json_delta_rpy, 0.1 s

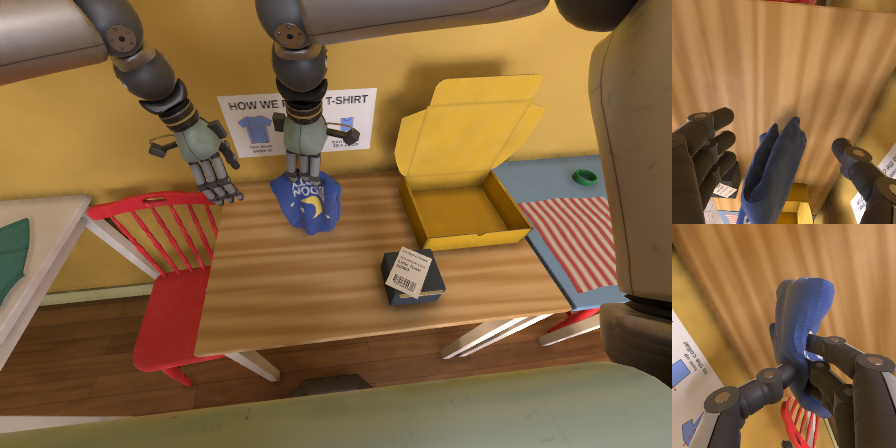R 568 6 252, 20 1 -98, -94 27 -19, 0, tips 0 3 138, 23 25 146, 0 16 150, -23 24 147. L 581 185 223, 0 -24 -97, 100 1 0, 90, tips 0 54 145, 23 -53 146, 0 -53 147, -23 -53 147. Base. Head -6 53. Camera 130 -6 623, 60 -6 -80, -10 -99 0

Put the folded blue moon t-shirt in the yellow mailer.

{"right": {"position": {"x": 1.4, "y": -2.1, "z": 4.5}, "rotation": {"roll": -0.1, "pitch": 0.4, "yaw": -2.1}}}
